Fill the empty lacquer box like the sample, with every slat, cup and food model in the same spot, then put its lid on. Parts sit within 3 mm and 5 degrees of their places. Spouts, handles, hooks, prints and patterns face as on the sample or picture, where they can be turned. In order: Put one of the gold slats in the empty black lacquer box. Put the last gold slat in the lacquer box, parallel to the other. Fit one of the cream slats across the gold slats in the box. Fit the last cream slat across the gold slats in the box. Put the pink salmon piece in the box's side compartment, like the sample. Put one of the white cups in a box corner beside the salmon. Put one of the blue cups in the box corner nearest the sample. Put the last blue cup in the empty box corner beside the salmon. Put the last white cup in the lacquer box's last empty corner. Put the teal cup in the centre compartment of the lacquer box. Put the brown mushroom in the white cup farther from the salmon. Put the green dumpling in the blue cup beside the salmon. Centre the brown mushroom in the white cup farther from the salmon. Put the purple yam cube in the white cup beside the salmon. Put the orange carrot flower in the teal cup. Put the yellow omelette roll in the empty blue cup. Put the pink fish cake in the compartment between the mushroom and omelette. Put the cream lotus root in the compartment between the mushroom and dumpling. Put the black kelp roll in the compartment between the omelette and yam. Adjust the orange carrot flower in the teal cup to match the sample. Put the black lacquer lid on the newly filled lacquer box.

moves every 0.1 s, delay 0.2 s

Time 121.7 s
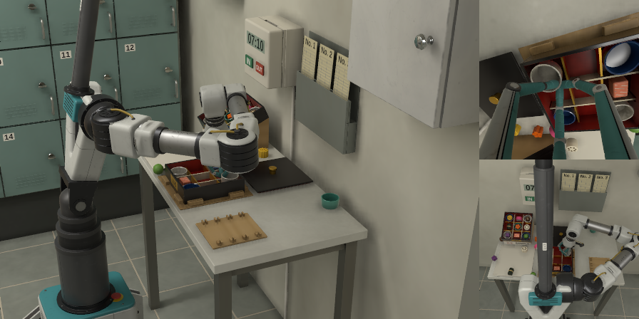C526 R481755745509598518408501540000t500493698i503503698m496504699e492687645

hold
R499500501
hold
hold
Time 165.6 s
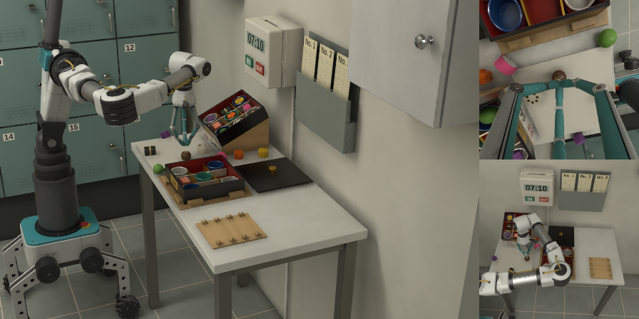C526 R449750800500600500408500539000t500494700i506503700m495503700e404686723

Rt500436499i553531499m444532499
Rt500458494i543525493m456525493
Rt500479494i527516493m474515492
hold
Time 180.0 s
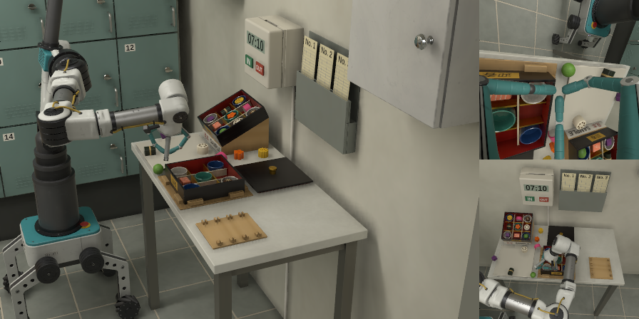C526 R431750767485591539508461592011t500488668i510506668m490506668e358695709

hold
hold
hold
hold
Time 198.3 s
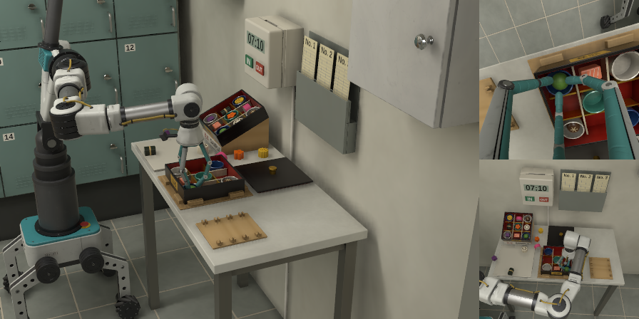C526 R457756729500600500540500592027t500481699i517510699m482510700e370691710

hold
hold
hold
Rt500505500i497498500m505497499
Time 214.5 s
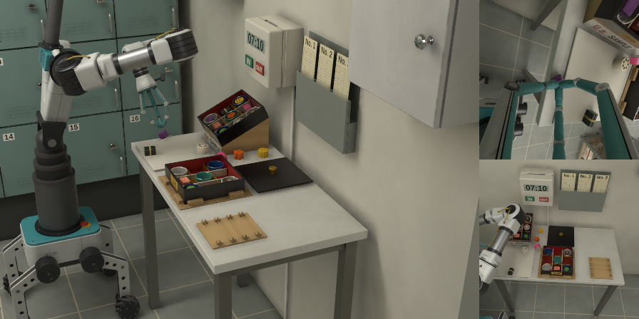C526 R422755854535589471509466406000t500493697i505503697m495503696e446663807

R494486504t500504500i497498500m504498500e497492501
Rt500505500i496497500m505497500e498494499
Rt500502499i498499499m502499499
Rt500505498i494496497m506496497
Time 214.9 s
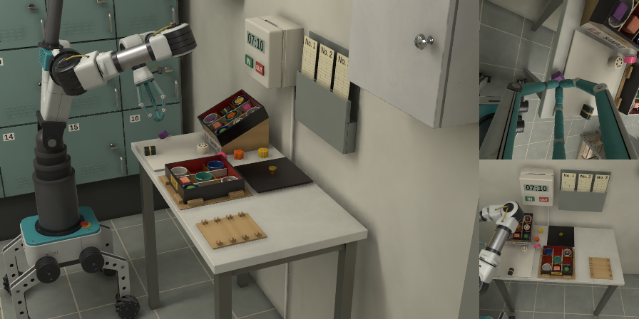C526 R420749856535589471509466406000t500493700i506503700m494503700e445659809

Rt500506498i493496497m507496497
hold
R497496500
R495491498501501500500
R496490492507508501500
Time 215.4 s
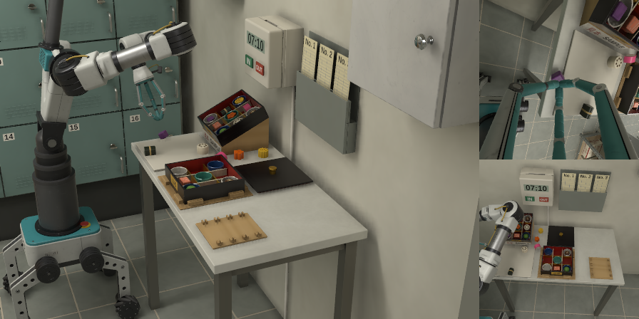C526 R420749856535589471509466406000t500495699i505503699m495503700e444658809

R498493483516518502500
R501499477523526503500
R502505473526531505500
R502509478522527505500
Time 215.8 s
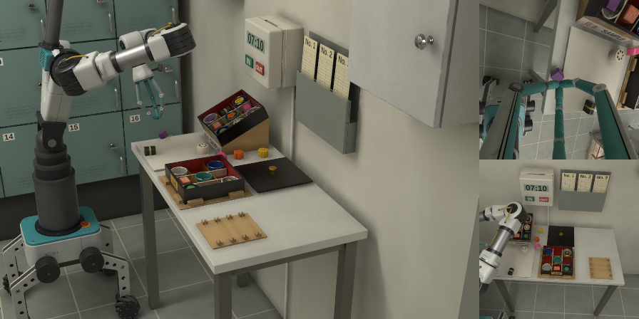C526 R419747854531592477499476403000t500495699i505503699m495503700e444658802

R503512485516520504500
R502511493509512502500i494496498
R500507498
hold
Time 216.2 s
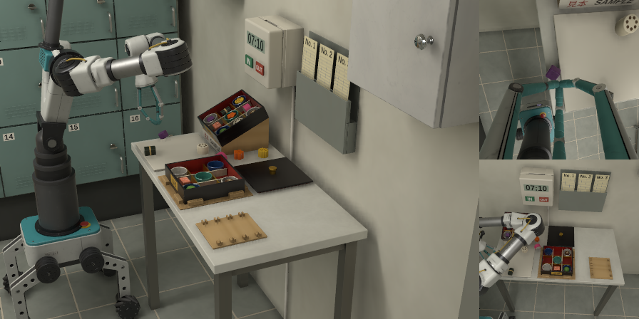C526 R419750848522597492473498404000t500495699i505503699m495503700e442664777

hold
hold
Rt500495500i504502500m496502500
Rt500491499i507504500m494504500
Rt500491499m494503500
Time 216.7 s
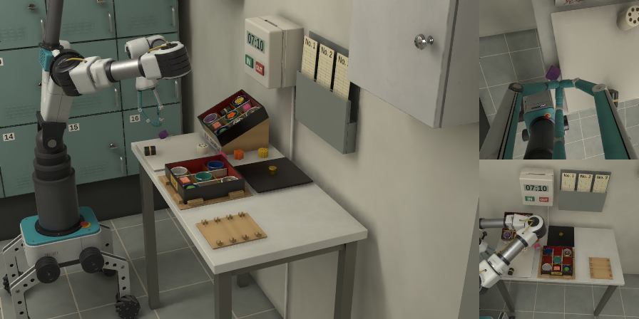C526 R419752847521598493469500405000t500494700i505503700m495503700e442666774

Rt500489500
Rt500486501i501500500
Rt500486501
Rt500486500
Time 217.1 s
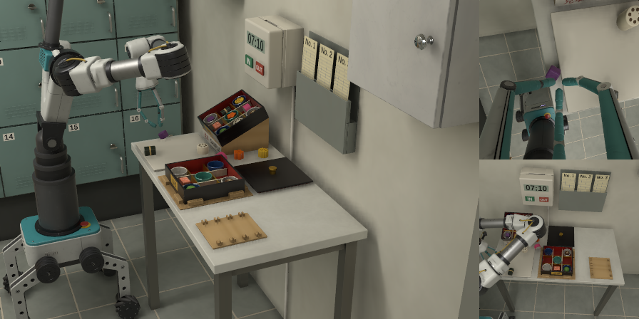C526 R419752847521598493469500405016t500483699i512507700m489506700e442666774

Rt500489500
hold
hold
hold
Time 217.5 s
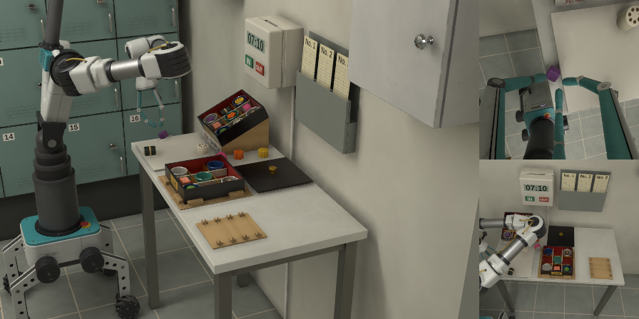C526 R419752847521598493469500405028t500465699i512506700m489506700e442667774

R500503500500500501500
R502508500501500502500
R505517499501500504500e498512484
R507523498502500505500
R506524498
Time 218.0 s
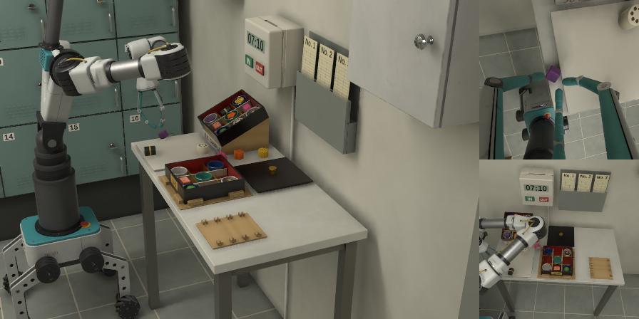C526 R420754847519598494469500405030t500462700i512506700m489506700e442668772

R504522499
R502517499501500501500
R501511500
R500506500
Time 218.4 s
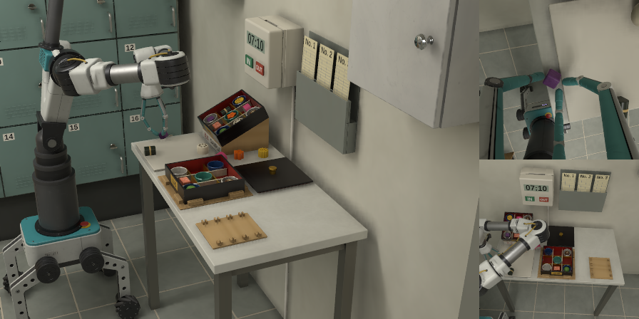C526 R422761847516599495469500405030t500462700i512506700m489506700e441672769

hold
hold
hold
hold
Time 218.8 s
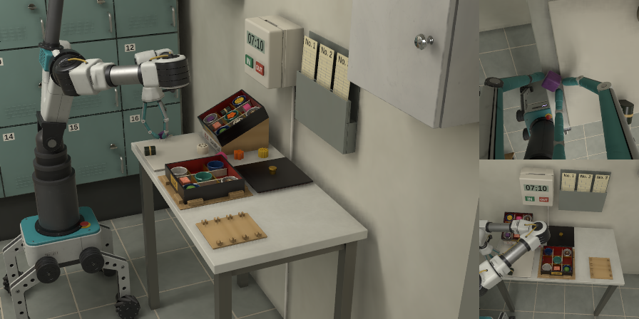C526 R422763847515599496469500405030t500462700i512506700m489506700e441674769

Rt500505500i496498500m504498500
hold
Rt500505500
Rt500505500i498499500
Rt500506500i497498500
Rt500506499i497497499m502498499
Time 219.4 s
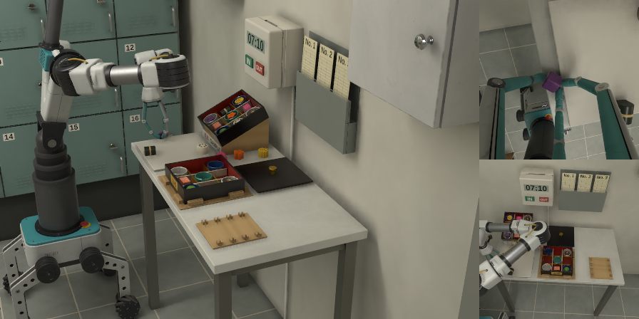C526 R422763847515599496469500405023t500466700i509505700m492505700e441674769

Rt500507499i497496498
Rt500508499i497495498m503496499
Rt500508498i498495498m503496498
Rt500509498i498494498m503495498
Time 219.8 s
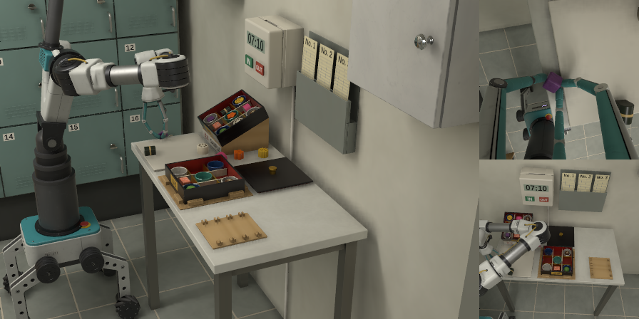C526 R422763847515599496469501405021t500468700i507505700m492505700e441674769

Ri499493498
hold
hold
R498493501
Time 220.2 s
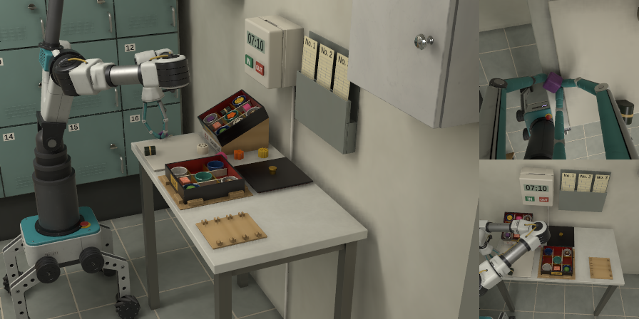C526 R422763847515599496469500405020t500468700i508505699m493505699e441674769

R498486499
R500476490500500502500
R503470476501500504500
R509471457503500510500
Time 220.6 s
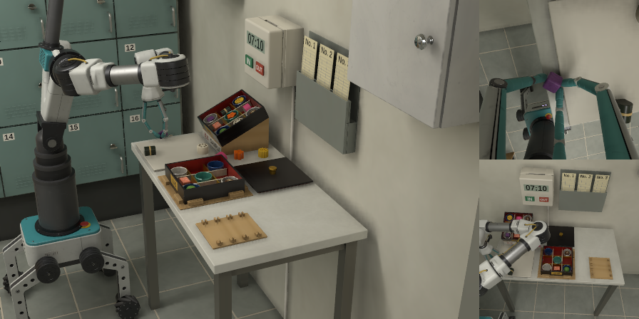C526 R422761846515599496469500405020t500468700i508505699m493505699e441673767

R515476442504500514500
R520483432505500517500
R523489428506500518500
R524493427506500519500
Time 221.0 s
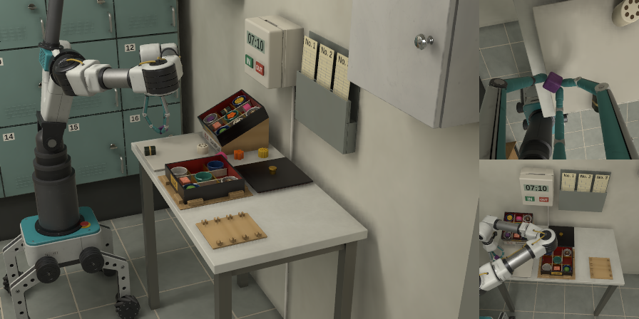C526 R424753836507600498469500405020t500468700i508505699m493505699e431675750

R523497427506500519500
R521502431505500517500
R518509439504499514500
R512514457502499509500
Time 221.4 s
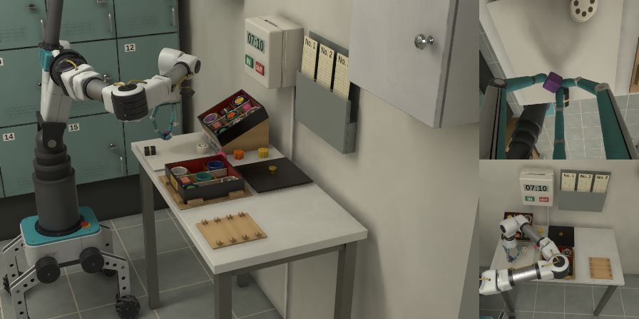C526 R431751813486599505469501405020t500468700i508505699m493505699e410686727

R507516476
R502512491
hold
hold
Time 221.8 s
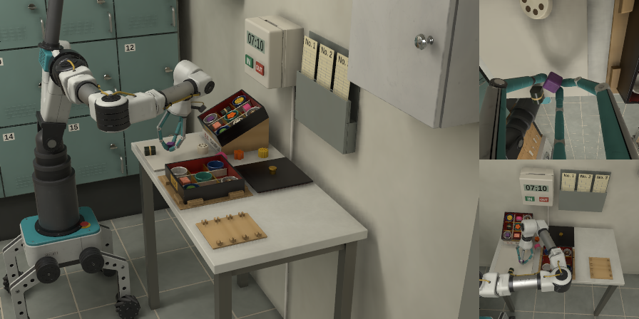C526 R435755797473596509470500405020t500468700i508505699m493505699e399690720

hold
R499499501
hold
R499500501
R499503501500500499500
R498507500
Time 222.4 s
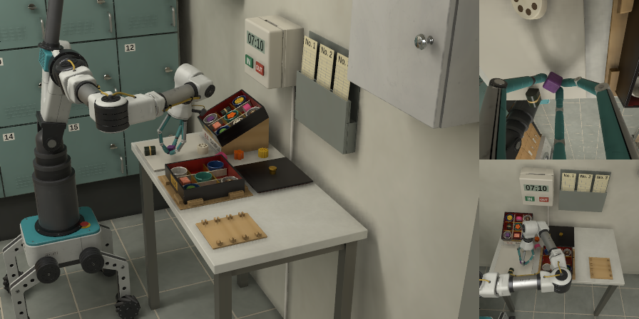C526 R435757797473596508470500405020t500468700i508505699m493505699e399690720

R498511500501500498500
R498513500
R499512500
R499509501
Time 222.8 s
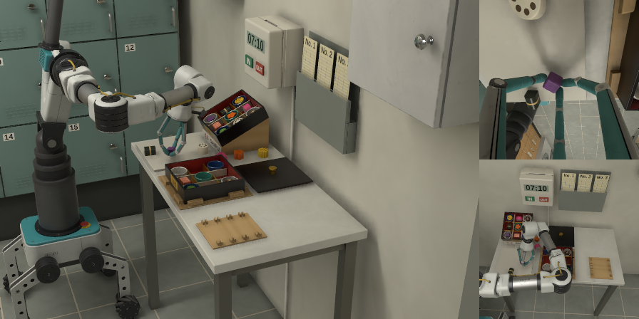C526 R435759797475596509470501405020t500468700i508505699m493505699e398691719

hold
hold
hold
hold
